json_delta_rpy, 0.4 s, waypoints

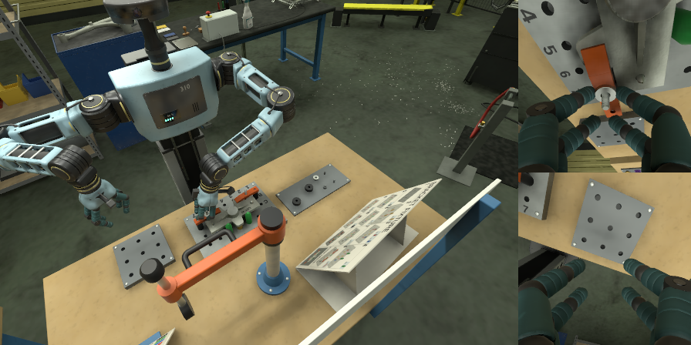R 318 -331 215, 0 0 -100, 38 -93 0, 40, tips 19 -28 131, 19 28 131, -19 28 131, -19 -28 130. L 384 -95 93, -8 -35 -93, 97 -26 1, 19, tips 19 18 131, 19 -17 131, -19 -12 129, -19 13 129. Base. Camera 939 -170 862, -58 33 -74, 54 84 -5

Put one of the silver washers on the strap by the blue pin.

{"right": {"position": {"x": 0.0, "y": -0.1, "z": -0.1}, "thumb": {"thumb_x": 0.5, "thumb_y": -0.8, "thumb_z": -0.2}, "index": {"index_x": 0.0, "index_y": 0.7, "index_z": -0.1}, "middle": {"middle_x": 0.0, "middle_y": 0.7, "middle_z": 0.0}, "ring": {"ring_x": 0.0, "ring_y": -0.2, "ring_z": 0.0}}, "left": {"position": {"x": 0.2, "y": 0.6, "z": 7.0}, "grip": 0.21, "thumb": {"thumb_x": 0.0, "thumb_y": 3.2, "thumb_z": -0.1}, "index": {"index_x": 0.0, "index_y": -3.1, "index_z": 0.0}, "middle": {"middle_x": 0.0, "middle_y": -3.0, "middle_z": 0.0}, "ring": {"ring_x": 0.0, "ring_y": 3.0, "ring_z": 0.0}}, "base": {"forward": -0.2, "left": 0.1, "turn_left": 0.0}}
